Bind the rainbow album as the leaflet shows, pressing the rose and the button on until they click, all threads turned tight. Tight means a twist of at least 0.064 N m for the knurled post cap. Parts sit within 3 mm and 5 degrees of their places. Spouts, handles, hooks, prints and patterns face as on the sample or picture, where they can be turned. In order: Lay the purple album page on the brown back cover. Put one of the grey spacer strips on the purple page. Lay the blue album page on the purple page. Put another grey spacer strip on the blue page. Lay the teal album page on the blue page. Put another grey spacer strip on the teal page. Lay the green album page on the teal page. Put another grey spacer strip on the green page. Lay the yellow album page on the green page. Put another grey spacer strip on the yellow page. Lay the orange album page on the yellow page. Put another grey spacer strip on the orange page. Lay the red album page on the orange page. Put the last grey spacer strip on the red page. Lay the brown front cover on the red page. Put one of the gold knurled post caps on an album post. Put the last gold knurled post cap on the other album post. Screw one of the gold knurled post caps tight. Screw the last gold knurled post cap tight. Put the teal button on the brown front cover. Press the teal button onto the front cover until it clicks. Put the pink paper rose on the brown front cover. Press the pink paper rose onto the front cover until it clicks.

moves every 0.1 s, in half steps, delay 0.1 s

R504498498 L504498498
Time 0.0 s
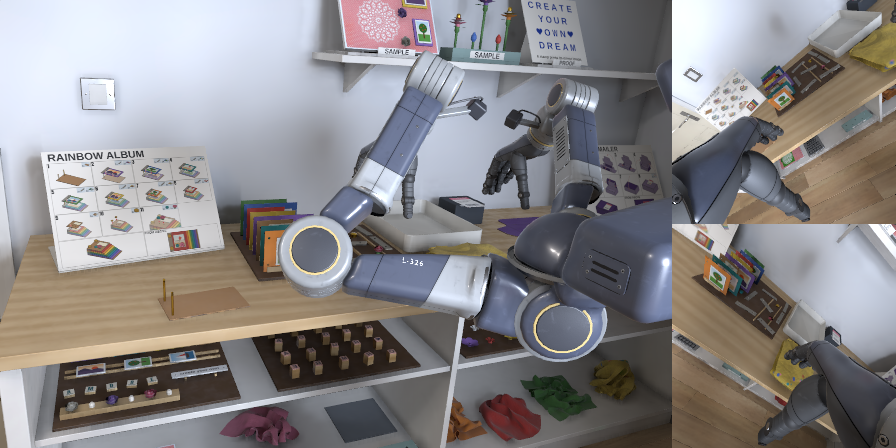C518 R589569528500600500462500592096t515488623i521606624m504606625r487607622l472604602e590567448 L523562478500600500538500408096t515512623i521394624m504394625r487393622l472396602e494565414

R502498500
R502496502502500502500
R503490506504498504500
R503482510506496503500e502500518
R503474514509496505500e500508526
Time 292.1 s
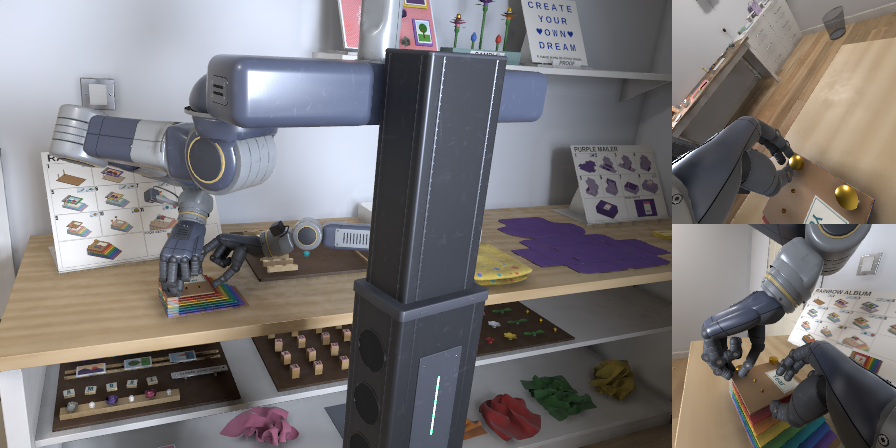C518 R434624531442574465420457541034t513522625i524570625m507571626r490540566l478539559e562604541 L421625513500600500509500600015t513468624i523438625m506438625r490459560l478460554e394544481

Rt500497500 L502486498500484500500i500494500m500495500r500500502l500500502
L502472498500482500500t500502500r500500502
Rt500497500 L500470498500482500500l500500502
L502476498500484500500r500500502l500500502
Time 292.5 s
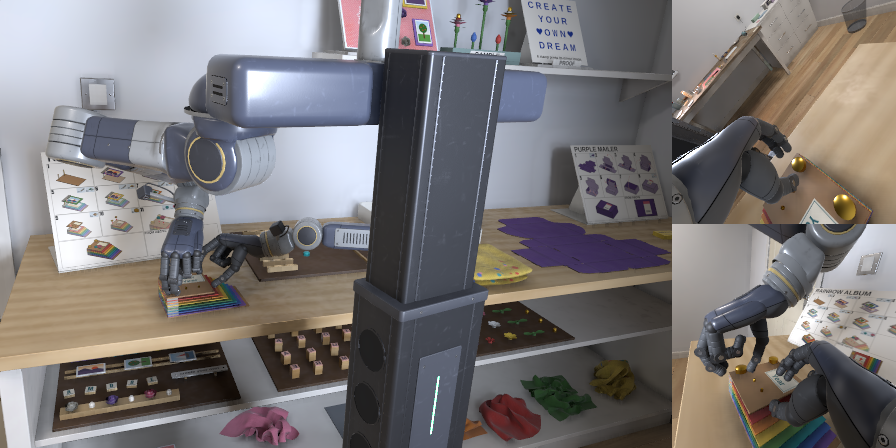C518 R434624531442574465420457541033t514522625i524570625m507571626r490540566l478539559e562604541 L421621513500600499497501600031t515477624i523430625m506431625r490459563l478461557e392543478

Rt500498500 L502486500r500500502
hold
Rt500499500 Ll501500501
hold
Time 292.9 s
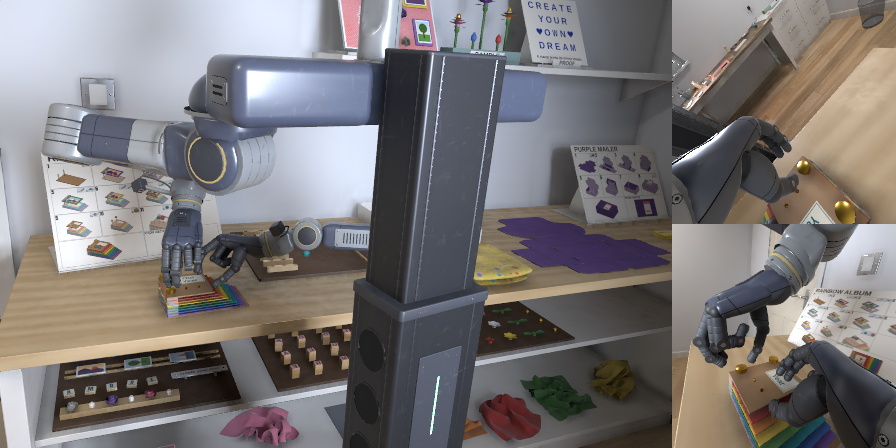C518 R434624531442574465420457541033t515522624i524570625m507571626r490540566l478539559e562604541 L421619513500600499491501600031t515476624i523430625m506431625r490459566l478461559e392542478

R502498498t500499500m500499499 L500498498502496500500
R506482499t500506499i499497499m500496498r500501499 L500498498502486500500e497498494
R510464501t501514497i499493498m499493497r500500497l501500498 L498498500500474500500
R510460503t502522495i499490498m499490497 L498496500500460500500
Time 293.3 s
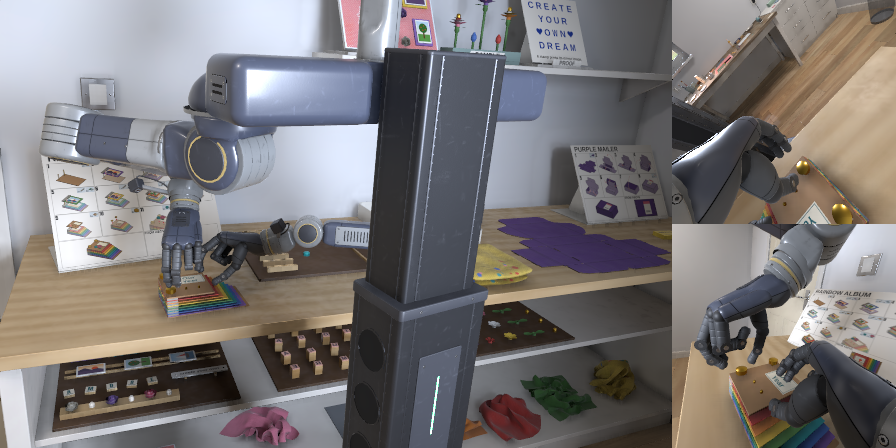C518 R435622531442574465420457541029t515524624i523568625m507568624r490540566l478539559e563604541 L421618513500600500484500599031t515476624i523430625m506431625r490459566l479461560e392542477

R506464501t500497501i500502501m500503501r500500501l500500501 L496494500500450500500e490504475
R495470490500506500500e485522471 L494494501500440500500
R484480483502512500500 L494494503500432502500
R482490484502512500500m500502501 L494494503500432500500
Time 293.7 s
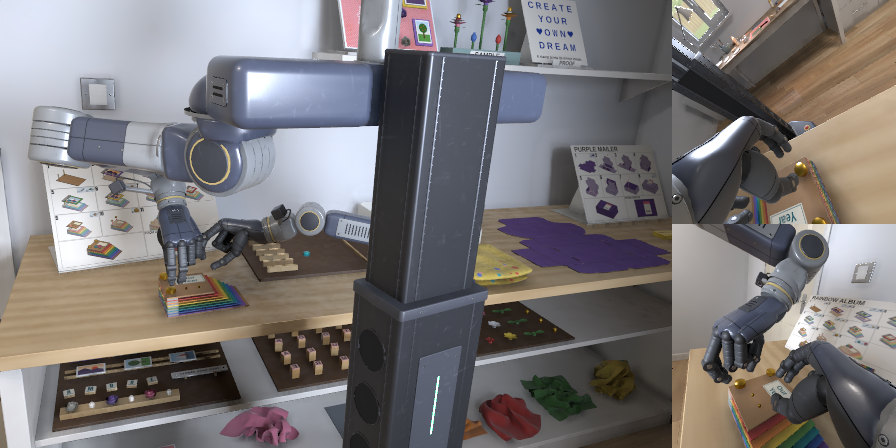C518 R434614530441574468422457545027t515526624i523568625m506569625r490540566l478539560e561607535 L419617514499600500440500580031t515476624i523430625m506431625r490459566l479461560e389543469

R489504487500508500500 L496496500500438500500
R497516494 L496494500500448500500e493506463
R502524500e503504490 L498496502502460500500
R502518500e502508496 L500500502502472500500e496502476
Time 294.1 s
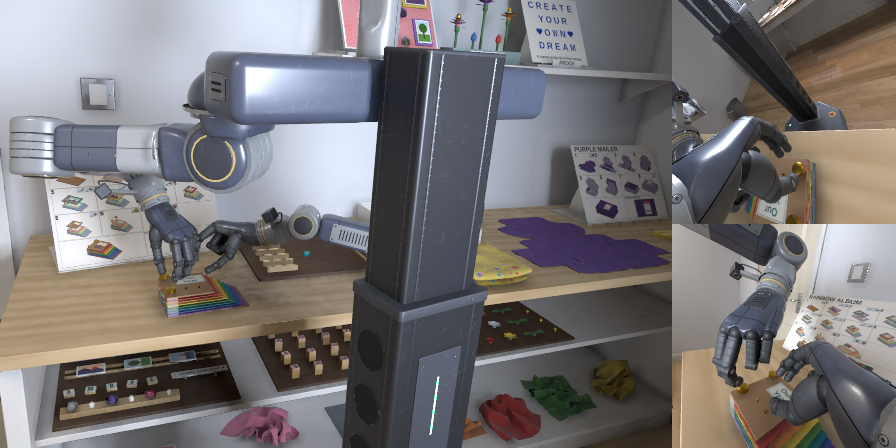C518 R432617529440574470423457547029t515525624i523569625m506569625r490540566l478539560e559610529 L418616515500600500413500549031t515476624i523430625m506431625r490459566l479461560e387545460

Re498506502 L502504500500480500500
L500512500
L502522498500498500500
L502516500
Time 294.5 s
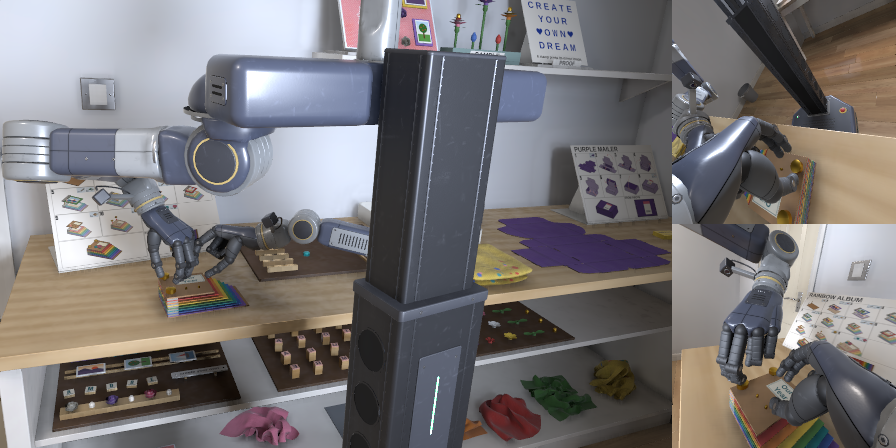C518 R432618529440574470423457547029t515525624i523569625m506569625r490540566l478539560e559610529 L418619515500600499409500541031t515476624i523430625m506431625r490459566l479461560e387547458

hold
hold
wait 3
L504498498
hold
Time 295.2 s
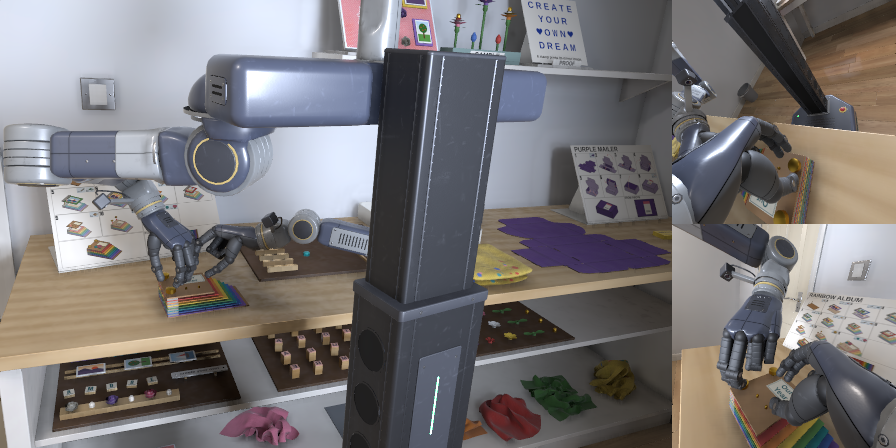C518 R432618529440574470423457547029t515525624i523569625m506569625r490540566l478539560e559610529 L418620515500600500409500541031t515476624i523430625m506431625r490459566l479461560e387547458

hold
L502498500
hold
R504500500 L502500500
R504512500 L502508500500498500500
R504522500500502500500 L504518500
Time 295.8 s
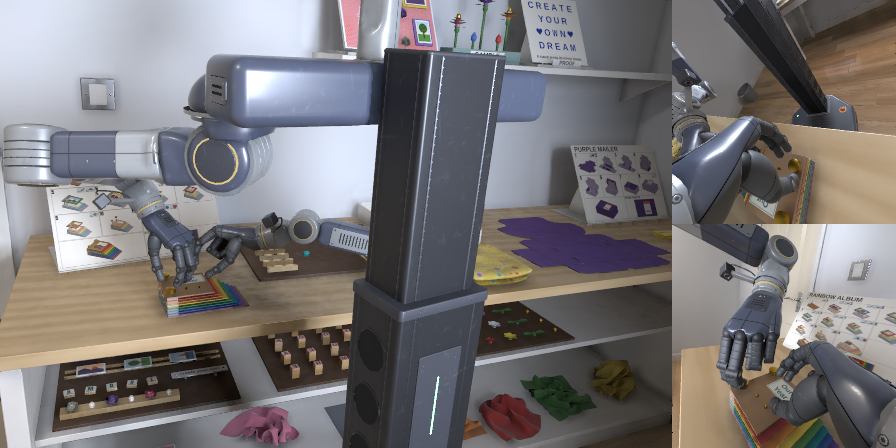C518 R432618529440574470423457547029t515525624i523569625m506569625r490540566l478539560e559610529 L418620515500600500409500541031t515476624i523430625m506431625r490459566l479461560e387547458

R504524500 L504522498
R502520498 L502520498
R502516500 L502510500
R502514500
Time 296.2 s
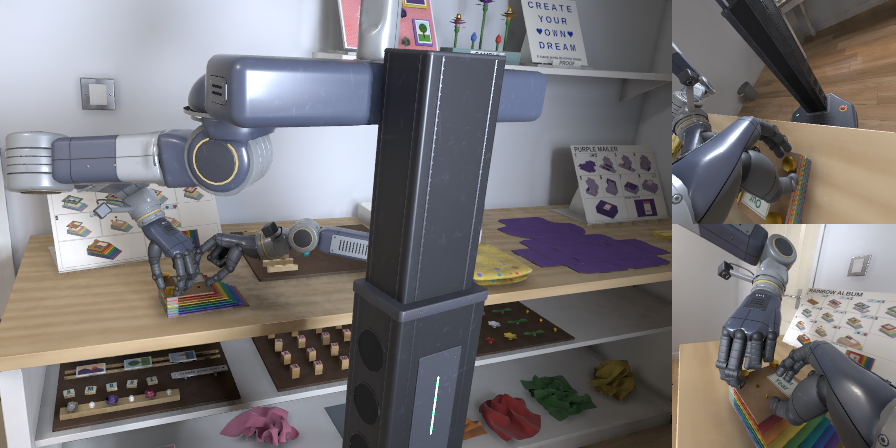C518 R432623529440574471424457548027t517527624i523569625m506569625r490540566l478539560e560611527 L418625515500600500408500540031t515476624i523430625m506431625r490459566l479461560e387551458

hold
R502508498t497495501
Rt496494501
Rt495492501
Rt494491501 L502500498
Rt494490501 Le500496502
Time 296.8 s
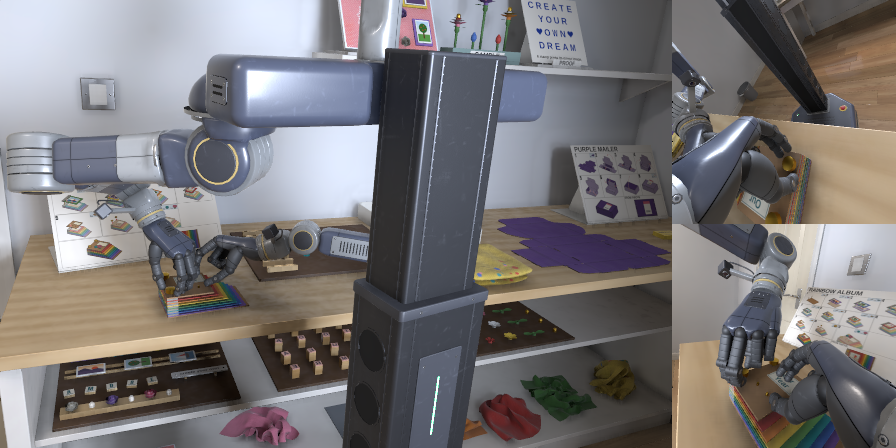C518 R432624529439574471424457548025t518529623i523569625m506569625r490540566l478539560e560611527 L418625515500600500408500540031t515476624i523430625m506431625r490459566l479461560e387551458

Rt493490502 Lt500496500i500504500m500505500
Rt493489502 Lt500491500i500509500
Rt493489502 L502498500500504500500t500494500i500504500m500505500
Rt493488501 L502498500500508500500i500504500m500505500
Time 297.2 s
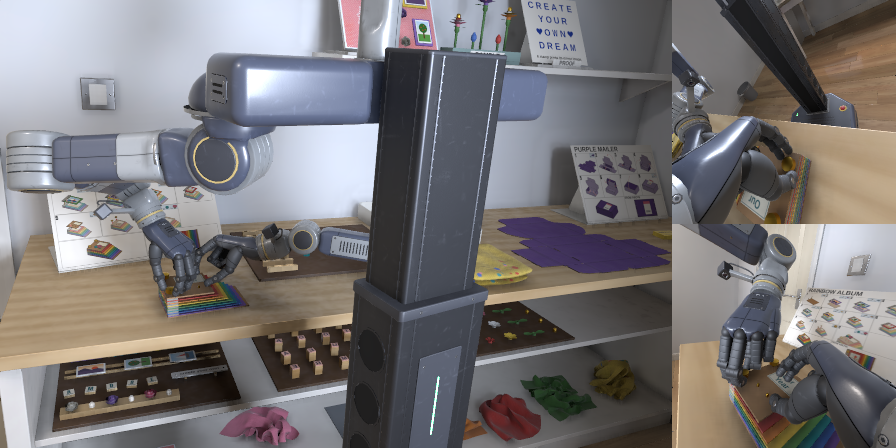C518 R432624529439574471424457548026t517528624i523569625m506569625r490540566l478539560e560610527 L418625515500600500409500541019t515470624i524437625m506436625r490459566l479461560e387550459

Rt492487501 L502498500500510500500i500501500m500501500
Rt492486501 L502498500500516500500t501489497i499506499m500504498r500500498l500500498
L502500500500528500500t502478492i499510496m499508495r500500497
Rt492485501 L502500500500548500500t503472488i498513495m499512494l500500497e508488543
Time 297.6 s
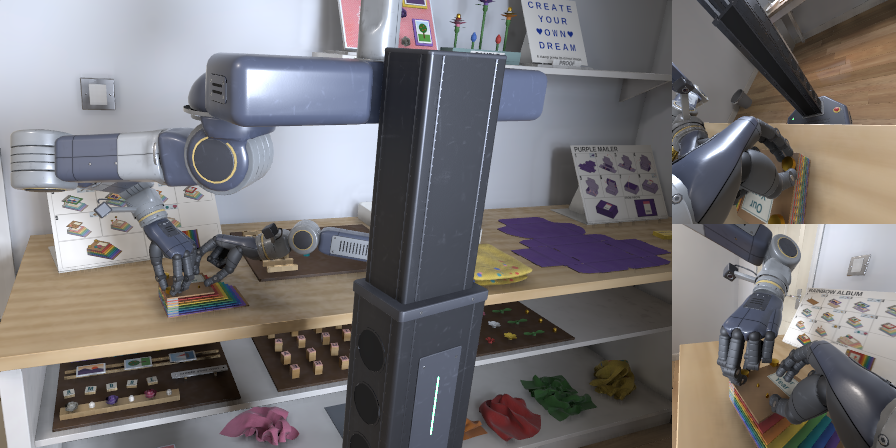C518 R432624529439574470424457548026t516528624i523569625m506569625r490540566l478539560e560610527 L418625515500600500415500553014t516468623i523439625m506439624r490459564l479461558e388550462

Rt491485501 L504498500500568500500t502474489r500500497
Rt491484501 L504498500500584502500t500474489i498513495m500511496r500500497l501500498e518486563
L504498498500592502500i498514495l501499498e520480564
Rt491484500 L504496498500592500500t497475490r500500497l501499498
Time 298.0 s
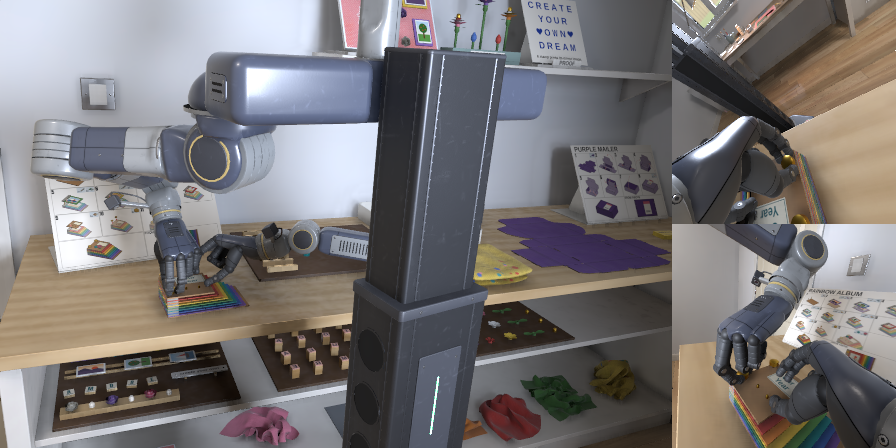C518 R432623529439574470424457548027t516527624i523569625m506569625r490540566l478539560e560610527 L418625515500600500452500588010t520466623i524439625m505441623r490459561l479461556e390548471

Rt490483500 L502496498500584500500t495476490m501508496l500500498e516480541
L500496498500566500500t491476490i498515495r499499497l500500498
L498496498498548502500t487479491m501504498l500500498
Rt490484500 L498496500500526502500t484482493i498514495m500503499
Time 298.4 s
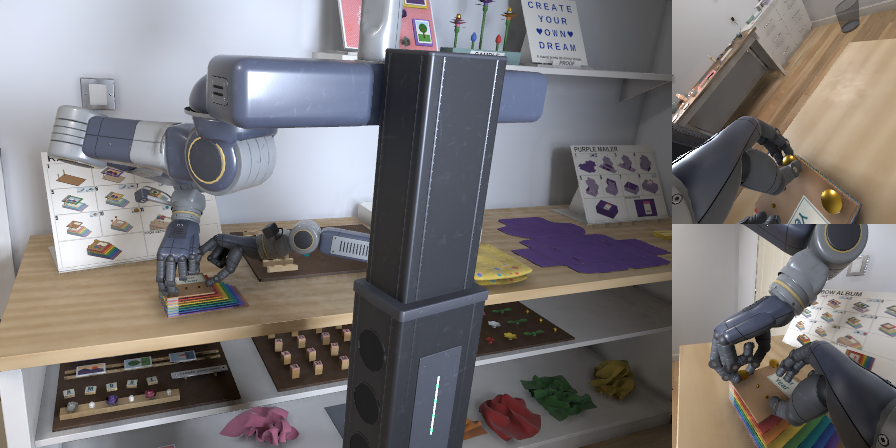C518 R432623529439573470424456548029t515525624i523569625m506569625r490540566l478539560e560611527 L418625515500600500511500599007t525463622i524442624m506440624r490459558l479460553e394543481

Rt490484500 Lt485487494i498507497r500499498l500499499
Lt485490495i498504498m500506497l500499499
Rt491485501 Lt487493497i499503499m501505498r500499499
L506498499500498500500t492495498i500502499m501503498
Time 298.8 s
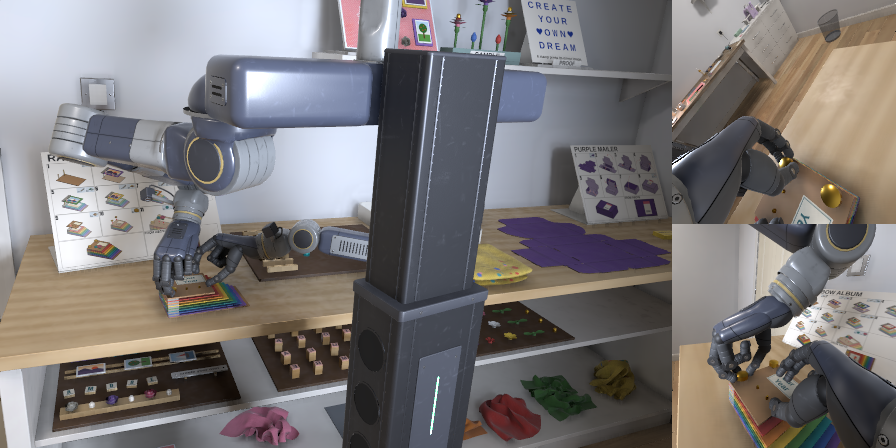C518 R432623529439574470424457548030t515524624i523569625m506569625r490540566l478539560e560611527 L418625515500600500515500599010t520465623i523441624m505439625r490458556l478459551e394543481

L504498498500488500500t501496499i500502499m500502499
L504498498500482500500t503498500i500501500m499500500r500501500
L504498500500484500500t502500500i500499500m499499500e500498500
Rt490486500 L502494500500488500500t501501499i500498500m500497500
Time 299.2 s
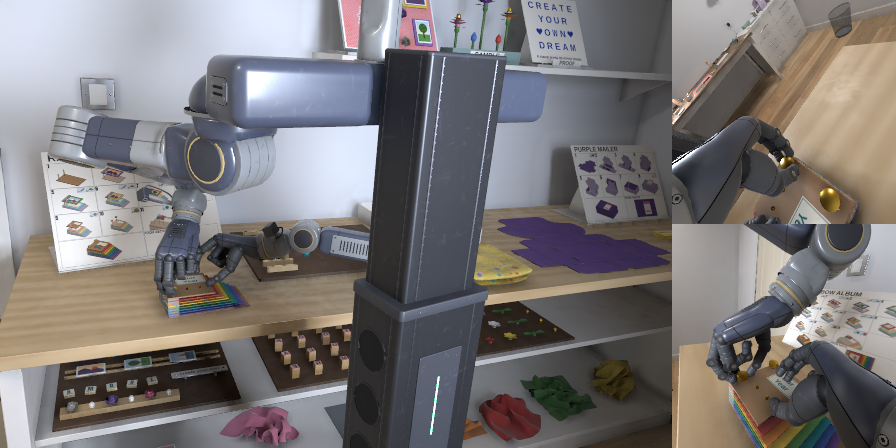C518 R432623529439574470424457548030t515524624i523569625m506569625r490540566l478539560e560611527 L418625515499600500505500600013t522466624i524440625m505438625r490459556l478459551e394543481

L502482500500484500500t500503500i500496500m500496500r500500501l500501501
L502472500500480500500t496508500i499492500m501493500r500500503l501502503
L500472500500482500500t495508501m501495500r500501503l500502505
L498476498500486500500t495506501r500501506
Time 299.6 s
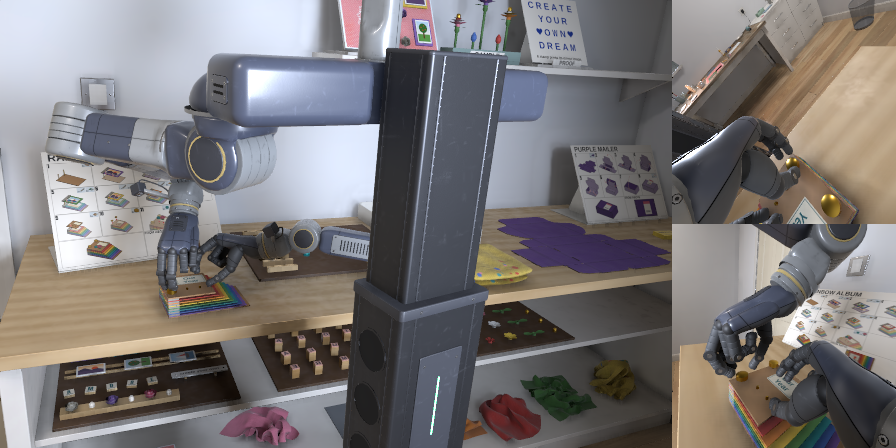C518 R432623529439574470424457548030t515524624i523569625m506569625r490540566l478539560e560611527 L419620515500600500492500600026t519473623i524432625m505431625r490459559l479461554e393542479

L500486500500492500500t496503501l500500502
Lr500500504l501500502
Lr500500503
Rt491487501 Ll500500502
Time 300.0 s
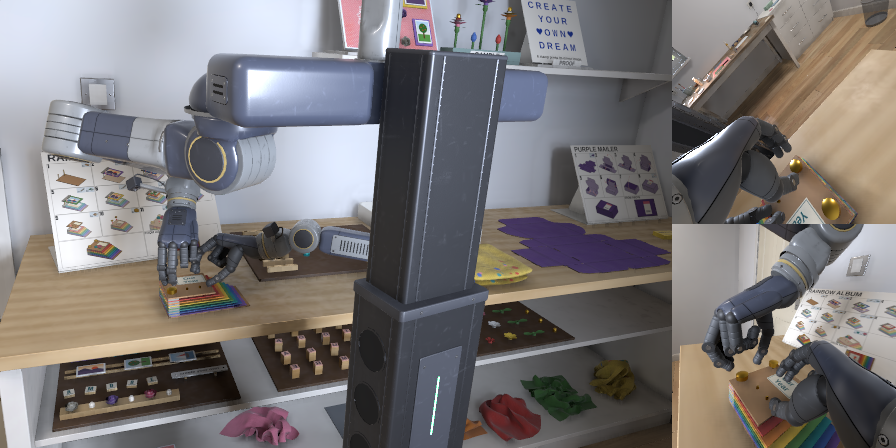C518 R432623529439574470424457548030t515524624i523569625m506569625r490540566l478539560e560611527 L419618515500600500489500599030t515476624i523431625m506430625r490460564l479461557e392541478

Lr500500502l500500502
Li500500501
Rt491487500 L500500498
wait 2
L500500498500498500500
L503500494500488500500
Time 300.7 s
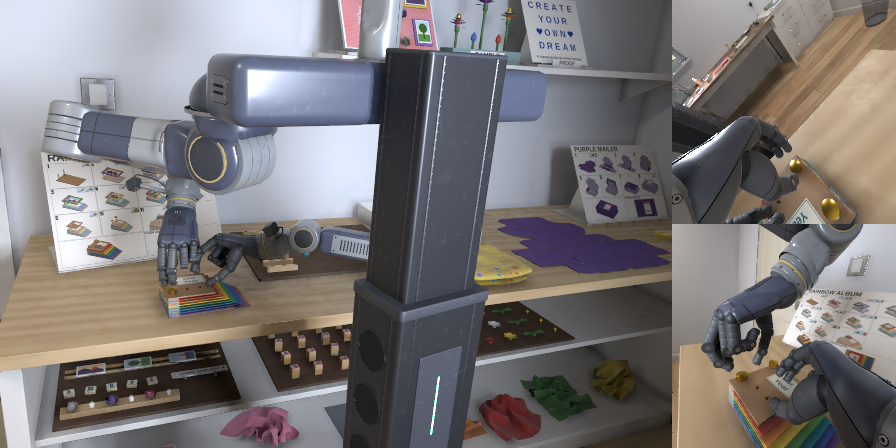C518 R432623529439574470424457548030t515524625i523569625m506569625r490540566l478539560e560611527 L418618515500600500489500599030t515476624i523431626m506430625r490460566l479461559e392541478

L509500485500474500500
Rt491487499 L514500477500462500500e487504467
L518500472500450500500e484502455
Rt491488500 L521500470500442500500e483504447
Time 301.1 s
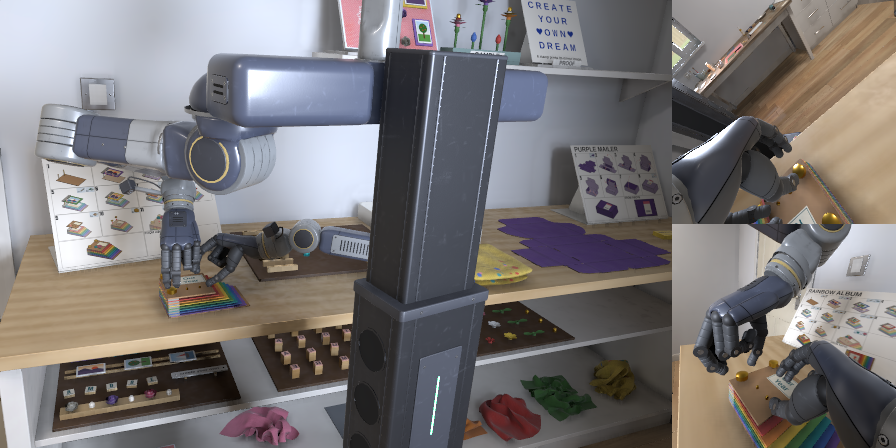C518 R432623529439574470424457548030t515524624i523569625m506569625r490540566l478539560e560611527 L421619511499600500466500594030t515476624i523431626m506430625r490460566l479461559e390542471

L523500468502436500500e482508431
Re501498508 L521500468502432500500e485512423
L519498470500432498500e489512421
L520500472500432498500e495510418
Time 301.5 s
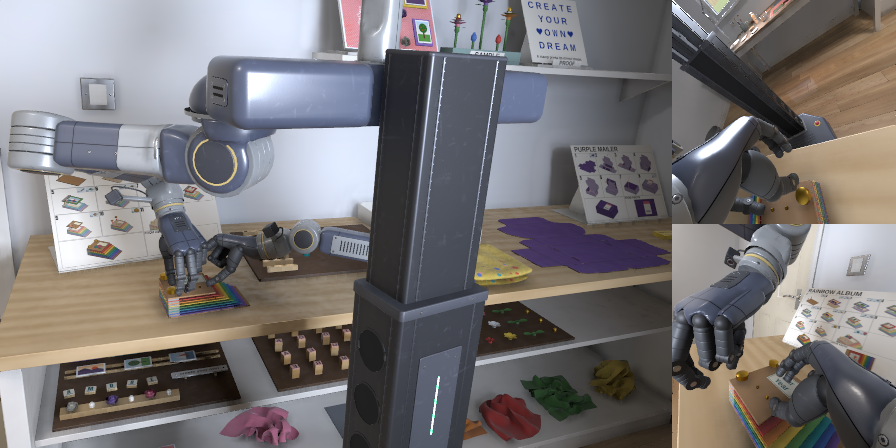C518 R432623529439574470424457548030t515524624i523569625m506569625r490540566l478539560e560610528 L425619504499600500425499566030t515476624i523431626m506430625r490460566l479461559e386544455

Rt492489500e500500500 L520500474500430500500e498506414
L518500476500430500500e504504413
L518500478500430500500e510504411
Rt492489501 L516500482500430500500e514496414
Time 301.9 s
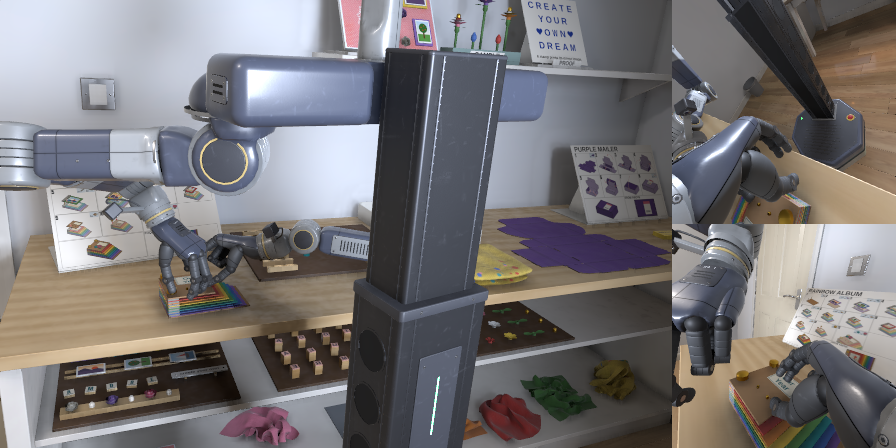C518 R432623529439574470424457548029t515525624i523569625m506569625r490540566l478539560e560610528 L429619499499600500402499518030t515476624i523431626m506430625r490460566l479461559e387545435

L515500485500432500500e520498416
Re500498500 L513500489500432500500e525494421
L512500495502430500500e526486429
Rt492490501 L510500499502430500500e525480441
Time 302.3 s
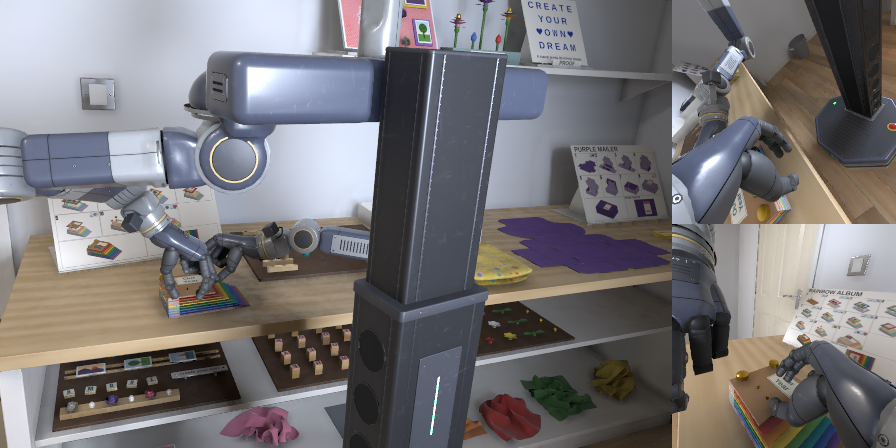C518 R432623529439574470424457548029t515524624i523569625m506569625r490540566l478539560e560610528 L432619496499600500404499472030t515476624i523431626m506430625r490460566l479461559e390544422

L506500503500430500500e520474452
L505502508500430500500
L501502514500432500500e504452496
L499500516500440500500e497456510
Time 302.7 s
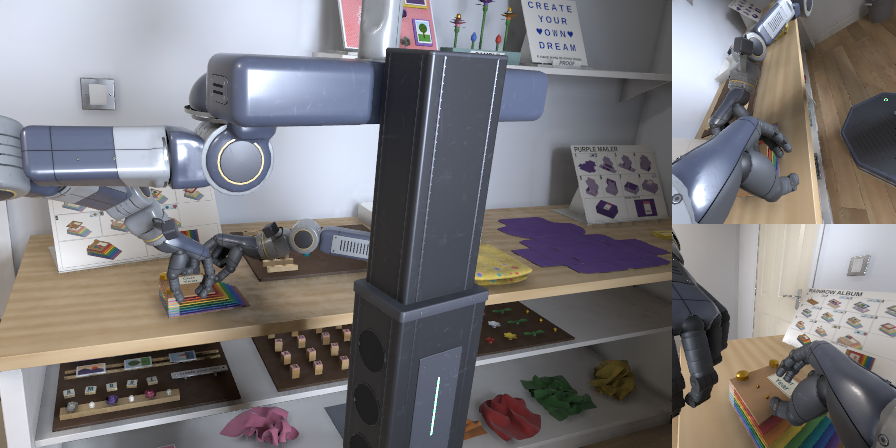C518 R432623529439574470424457548029t515525624i523569625m506569625r490540566l478539560e560610528 L433619497499600500433499426030t515476624i523431626m506430625r490460566l479461559e395538411

L499498516502448500500e500490502
L498498518502450498500e510550477
Rt493489501 L492498525500442498500
L485498530500432502500
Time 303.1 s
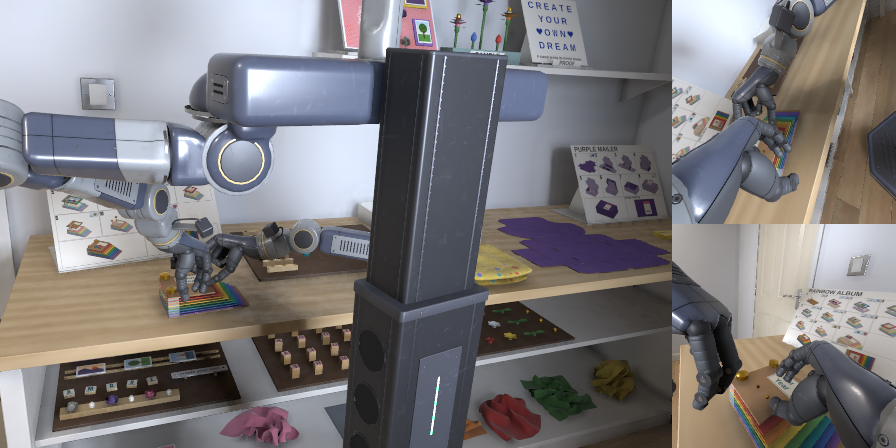C518 R432623529439574470424457548028t515525624i523569625m506569625r490540566l478539560e560611528 L433619501501600500474500403030t515476624i523431626m506430625r490460566l479461559e397545408

L477496536500428502500
Rt493488501 L475494538500428502500
L474496541500428502500
L470496543500428502500
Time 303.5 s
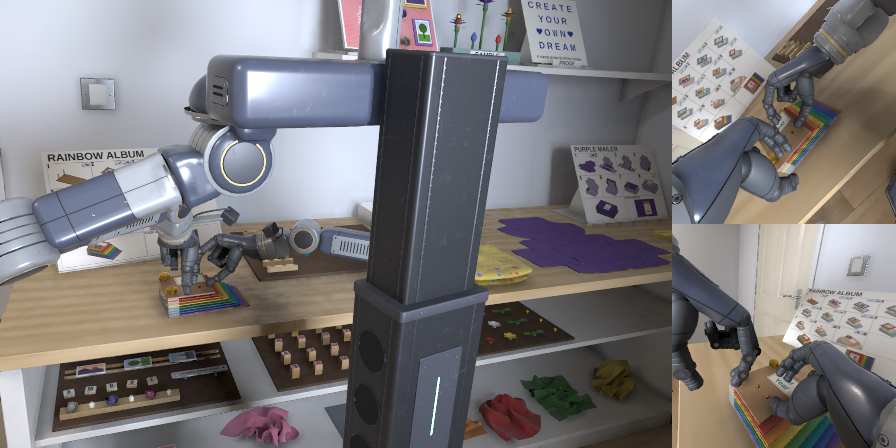C518 R432623529439574470424457548028t515525624i523569625m506569625r490540566l478539560e560610528 L428618509500600500528500404030t515476624i523431626m506430625r490460566l479461559e402573414

L468496543498430500500e505578600
L466496545498432500500e504560608
L464494545498432502500e508548612
Rt493488500 L466494545498436502500e510534608
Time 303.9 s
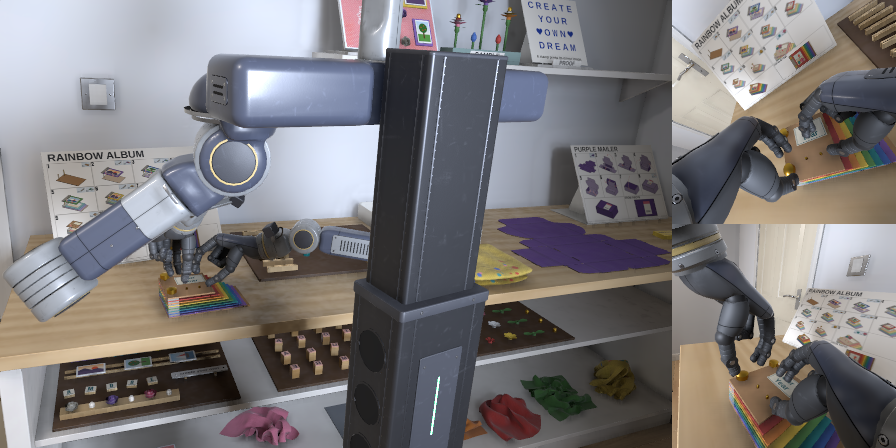C518 R432623529439574470424457548029t515525624i523569625m506569625r490540566l478539560e560610528 L420617519501600500573500432030t515476624i523431626m506430625r490460566l479461559e404588437

L470496541500444502500e507518594
L473496535500452500500
L477498530500460500500
L480504524500468502500
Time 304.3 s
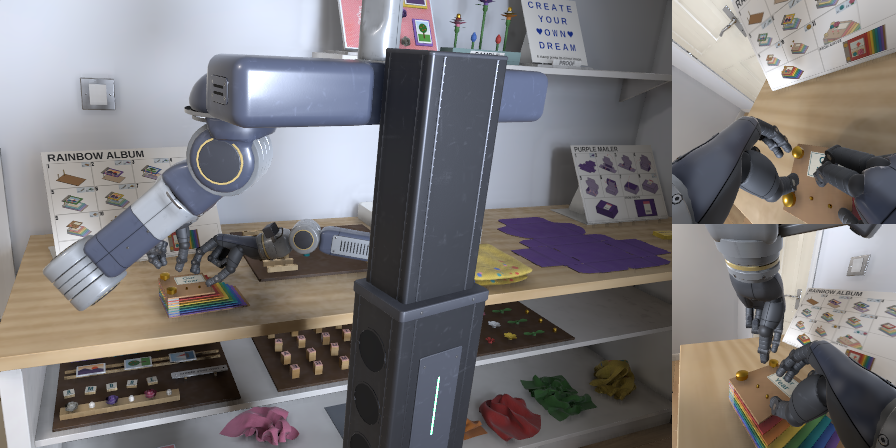C518 R432623529439574470424457548029t515525624i523569625m506569625r490540566l478539560e560610528 L413616528501600500594500467030t515476624i523431626m506430625r490460566l479461559e406591454

L487514515500482502500
L495520507500492500500
L498514500
hold
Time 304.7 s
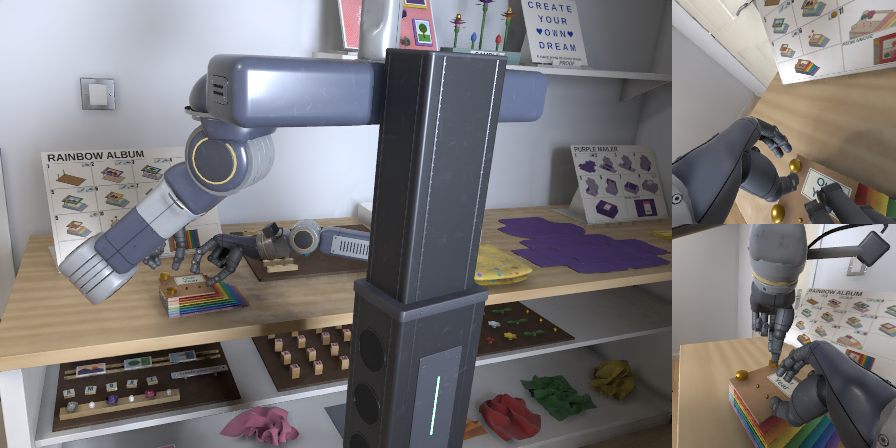C518 R432623529439574470424457548029t515525624i523569625m506569625r490540566l478539560e560610528 L411619531500600500598500480030t515476624i523431626m506430625r490460566l479461559e407592457

L502500500
hold
L502502500
L500512500
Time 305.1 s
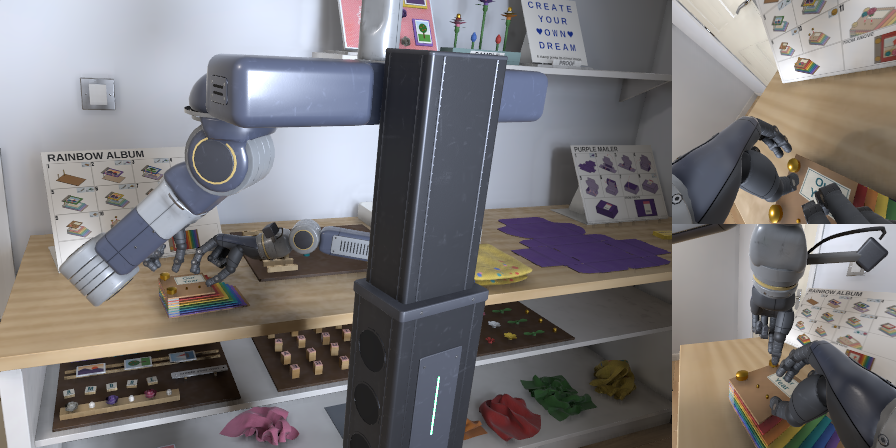C518 R432623529439574470424457548029t515525624i523569625m506569625r490540566l478539560e560610528 L411620531500600500598500480030t515476624i523431626m506430625r490460566l479461559e407592457

Rt492488501 L500520498
L500522498
L500518500500502500500e499500494
L500510500
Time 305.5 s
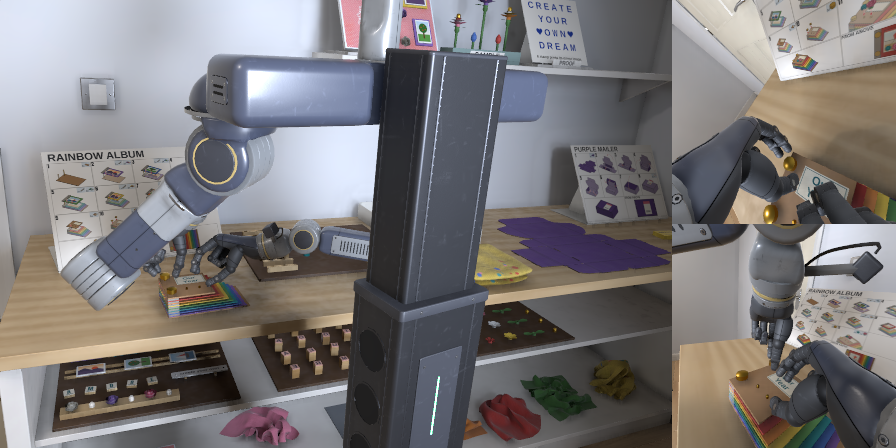C518 R432623529439574470424457548029t515525624i523569625m506569625r490540566l478539560e560610528 L411624531500600500598500479030t515476624i523431626m506430625r490460566l479461559e408593455

hold
Rt493488501
hold
Lt500495500i500506500m501504500
L500500500500502500500
L500500500500504500500t500495500i500507499m500504500
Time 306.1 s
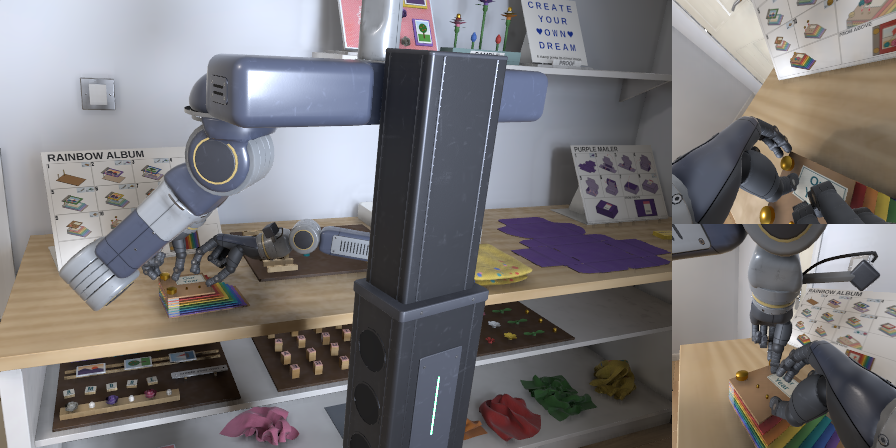C518 R432623529439574470424457548029t515525624i523569625m506569625r490540566l478539560e560610528 L411625531500600500598500479029t515475624i523432626m506431625r490460566l479461559e408593455

L500498498500506500500t500495500i500505499m500505500
L502498498500510500500i500503500
Rt493488502 L502500500500518500500t500499500i501500500m500501500
L500500500500528500500t500492498i499504499m500502499r500500499l500500499
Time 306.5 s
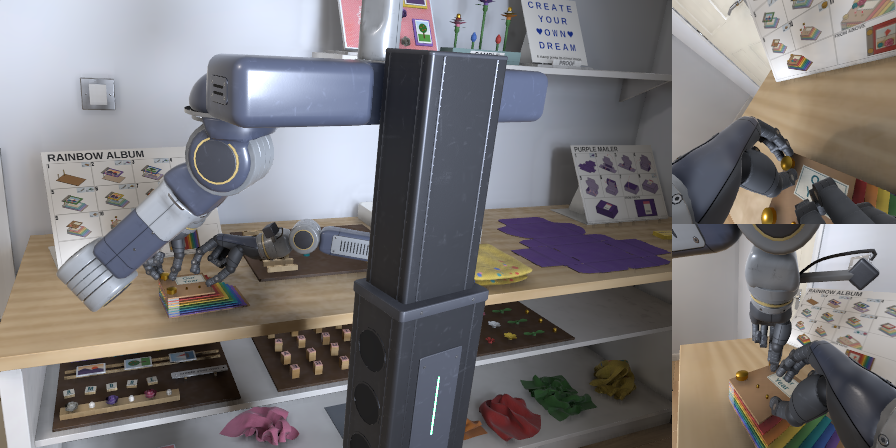C518 R432623529439574470424457548029t515525624i523569625m506569625r490540566l478539560e560610528 L411625531500600500596500472016t516469625i524439626m506437625r490460566l479461559e407593452

L500500498500548500500t501484494i499508497m499506497r500500497l501500497e481480451
Rt493487501 L500500498500566500500t500489496i499505498m500504498
L498498498500580500500t500488496i499506498m500505498r500500497l501499497e473460424
L498498498500586500500t501484494i498507497m500506497r500500497l501499498
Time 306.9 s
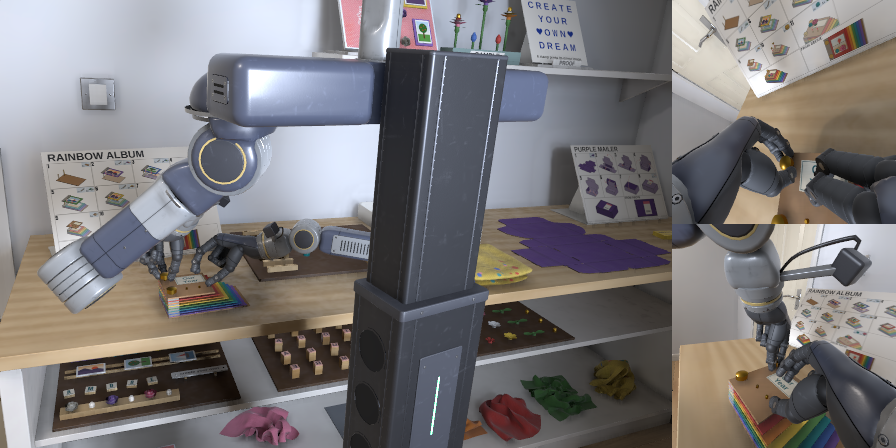C518 R432623529439574470424457548028t515526625i523569625m506569625r490540566l478539560e561610528 L411625531500600499577499436013t516467624i524440625m506438624r490460563l479461557e402586439

Rt493486500 L498498498502584500500t501481493i498509497m499508497r500500497l500500498e470440436
L498498498502578500500t501478491i498511496m499509496r500500497l500500498
L498498500500570500500t502476490i498512496m500510496r500500497l500500498
L498498500500564498500t501475489i498513495m500511495l500499498
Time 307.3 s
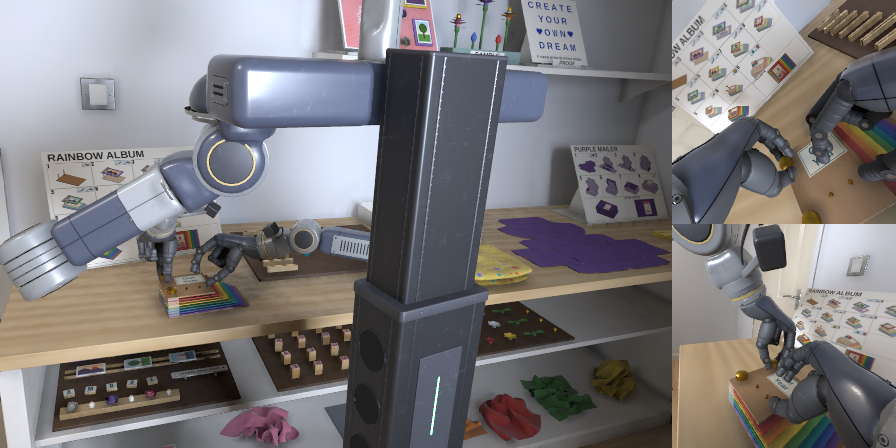C518 R432623529439574470424457548028t515525625i523569625m506569625r490540566l478539560e560610528 L411625530499600499525499403011t516466623i523440625m506439624r491460560l479460554e396573429

Rt494486500 L496498500500562498500t501474489i498514495m500512495r500499498l500499498
L496498500502562500500
Rt494486500 L496498500502564500500r499499498l500499499
L496498502500568500500t500476490i498512496m499511496r499499499
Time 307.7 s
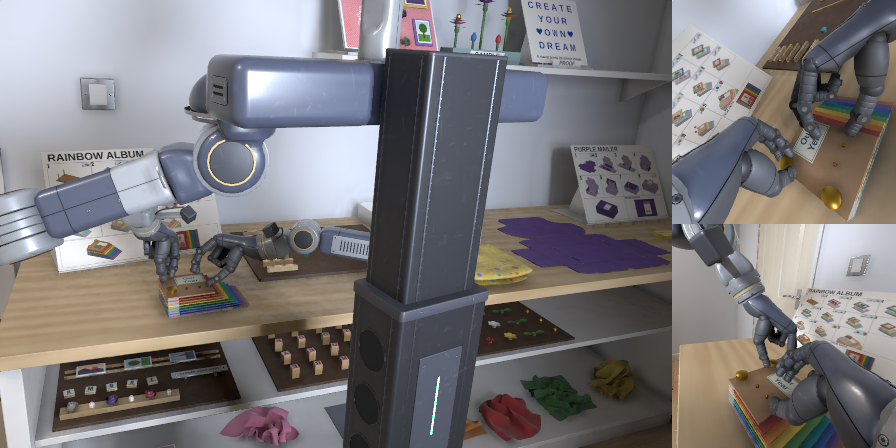C518 R432623529439574470424457548029t516525624i523569625m506569625r490540566l478539560e560610528 L411625530500600500477499403011t517466623i523441625m506439624r491459558l479459552e391564430

L496496502500574500500t500478492i498511496m499510496l500499499
L498496502500578500500t499481493i498510497m500509497r500498499
L498498504500584500500t499484494i498509497m500507497e492502567
Rt493486501 L498498504500590500500t498487496i499507498m500506498
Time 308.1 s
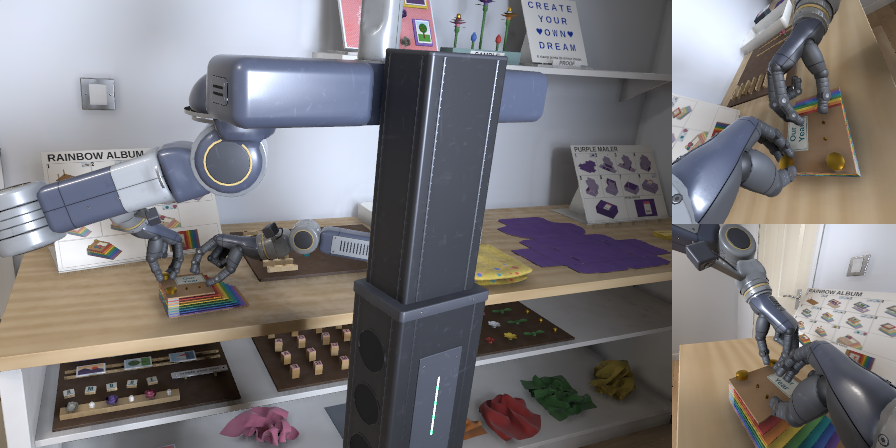C518 R432623529439574471424457548029t516525624i523569625m506569625r490540566l478539560e560610528 L411625530499600499434499425011t517466624i524441625m506439625r490458557l478458551e391565437

L500498504500598500500t498489497i499506498m500504498e495488599
L500498504500604500500t498491497i499505498
L500498504500610500500t498491497e509474618
Rt493487502 L502498504498612500500t498492498i499504499m500504499
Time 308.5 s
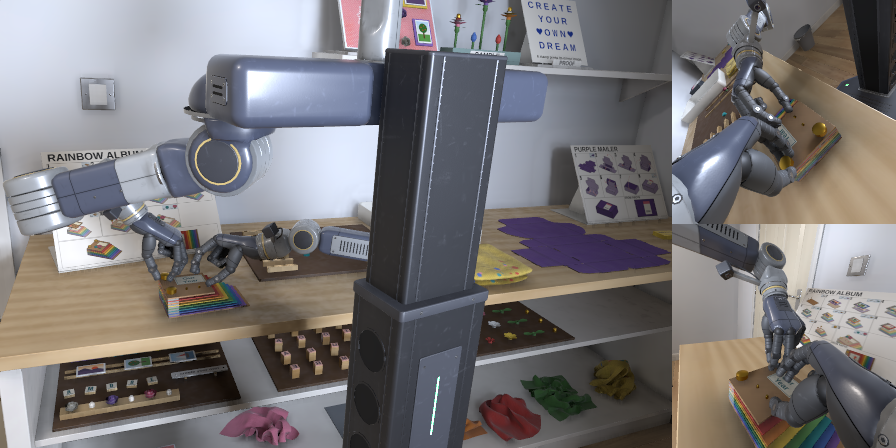C518 R432623529439574471424457548029t516525624i523569625m506569625r490540566l478539560e560610528 L410625530499600501400499499012t516467624i524440625m506438625r490457556l478458551e390561463

L504498504498610500500t499488496i499506498m500506498e526470608
L504498502498602500500t500483494i498509497m500508497
L504498502498580500500
L504496502498558500500t499483494m499508497
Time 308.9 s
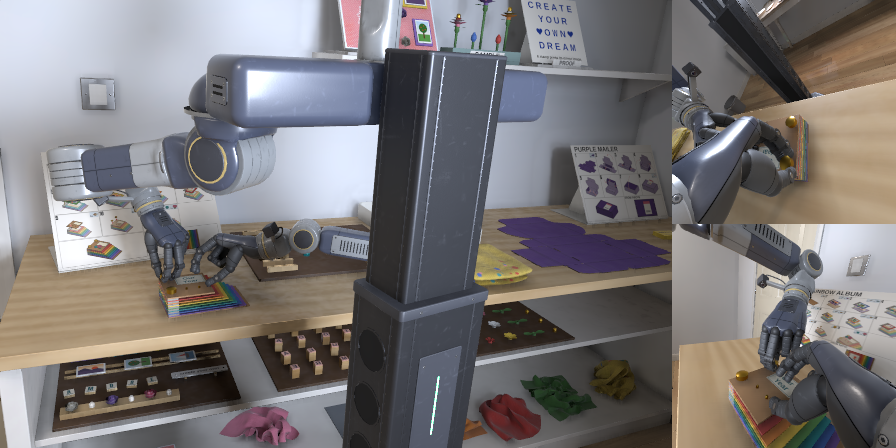C518 R432623529439574470424457548029t516525625i523569625m506569625r490540566l478539560e560610528 L410625531500600500423499564012t516467624i524441625m506438625r490457556l478458551e394557478

L506496501500532500500t499484495
hold
Rt493487500 Lt499485495
Lt499486495i499508498m500507497
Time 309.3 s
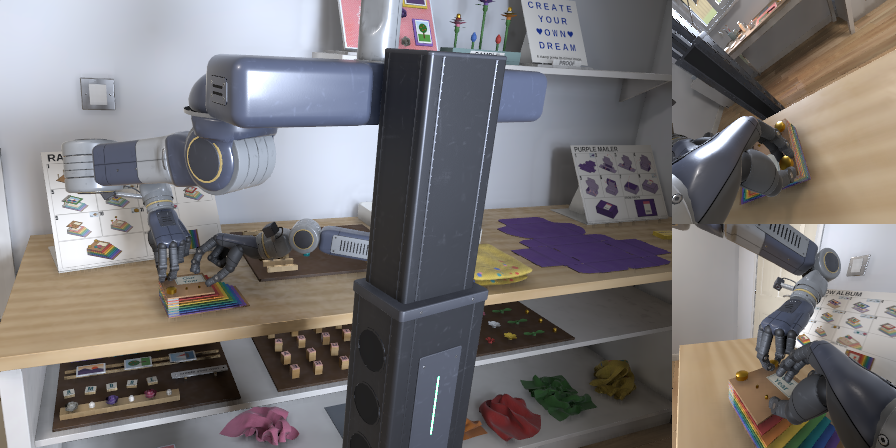C518 R432623529439574470424457548029t516525625i523569625m506569625r490540566l478539560e561610528 L410625531500600500443500582012t516467624i523441625m506439625r490457556l478458551e396556482

L506498501t499490497i499505498m500504498
L506498501498498500500t500497499i500501499m500501499
L506498501500494500500t500501500i500499500m500499500
L504498500500490500500t500502500i500498500m500498500
L504498500500480500500t500503500i500497500m500497500e495496494
